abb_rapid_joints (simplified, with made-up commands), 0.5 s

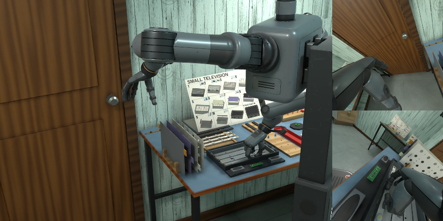R joints -36 28 -16 107 59 -42 -72, 244 -225 11, 3 4 -100, 52 85 5, 2, tips 17 32 107, 25 56 110, 6 45 63, -14 43 56. L joints 83 86 -86 118 -116 54 -118, 529 199 402, 0 1 -100, -100 0 0, 96, tips 17 13 122, 29 -106 123, 6 -107 125, -18 -107 121. Torso joints 866. Base. Camera -432 1310 968, 56 -73 -39, -81 -59 -5
T_ROB_R: MoveAbsJ [-35.8,28.1,-16.5,106.6,59.0,-42.3,-72.1], v10, fine, tool0;
T_ROB_R: g_MoveTo 1.6;
T_ROB_R: Set_thumb [17.3,32.3,107.4];
T_ROB_R: Set_index [24.7,55.8,109.5];
T_ROB_R: Set_middle [5.6,45.0,63.2];
T_ROB_R: Set_ring [-13.6,43.0,56.2];
T_ROB_L: MoveAbsJ [83.2,85.5,-86.5,117.8,-115.8,54.2,-117.5], v10, fine, tool0;
T_ROB_L: g_MoveTo 96.0;
T_ROB_L: Set_thumb [16.9,12.7,122.0];
T_ROB_L: Set_index [29.1,-106.0,123.5];
T_ROB_L: Set_middle [5.6,-106.9,124.6];
T_ROB_L: Set_ring [-18.0,-107.0,121.0];
Set_torso [866.0];
Set_base [0.0,0.0,0.0];

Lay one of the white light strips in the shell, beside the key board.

T_ROB_R: MoveAbsJ [-35.7,28.1,-16.5,106.5,59.0,-42.3,-72.2], v10, fine, tool0;
T_ROB_R: g_MoveTo 5.8;
T_ROB_R: Set_thumb [17.2,29.3,107.1];
T_ROB_R: Set_index [24.7,58.3,109.5];
T_ROB_R: Set_ring [-13.4,43.1,56.2];
